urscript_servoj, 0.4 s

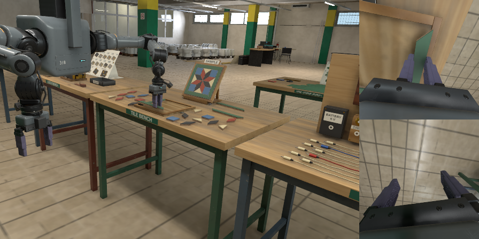R joints -25 101 8 122 -71 -1 125, 332 -450 55, 0 0 -100, 0 100 0, 94. L joints 95 65 -107 120 -79 -4 -57, 388 332 46, -1 0 -100, -35 -94 0, 26. Torso joints 406. Base. Camera 1143 -1071 460, -38 88 -30, 91 41 5
servoj([-0.4333, 1.7559, 0.1454, 2.1274, -1.2335, -0.0098, 2.1795]) # right
rq_move(0) # right
servoj([1.6509, 1.1419, -1.8612, 2.0922, -1.3715, -0.0769, -0.9889]) # left
rq_move(186) # left
set_torso([0.406])
set_base([0.000, 0.000, 0.0000])

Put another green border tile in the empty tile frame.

servoj([-0.4400, 1.7572, 0.1466, 2.1265, -1.2279, -0.0113, 2.1795]) # right
servoj([1.6473, 1.1382, -1.8752, 2.0792, -1.3571, -0.0825, -1.0000]) # left
rq_move(255) # left
set_torso([0.407])
set_base([0.000, 0.000, -0.0001])
